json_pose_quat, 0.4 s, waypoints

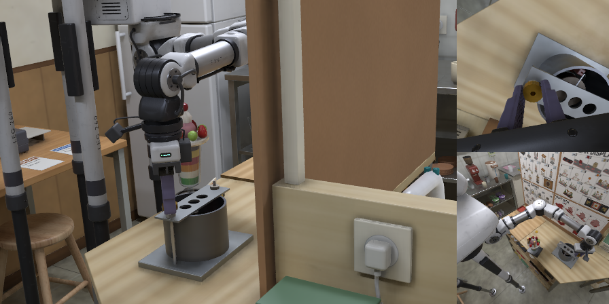R 526 -514 129, 0 0 -100, -51 86 0, 24. Base. Camera 1065 -1463 551, -39 87 -29, 92 39 -6
{"arm": {"position": [0.526, -0.514, 0.129], "rotation": [0.001, 0.264, -0.965, 0.001], "gripper": 0.024}, "base": [0.000, 0.000, 0.000]}

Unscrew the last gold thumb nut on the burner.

{"arm": {"position": [0.527, -0.514, 0.129], "rotation": [-0.003, 0.460, -0.888, 0.002], "gripper": 0.039}}
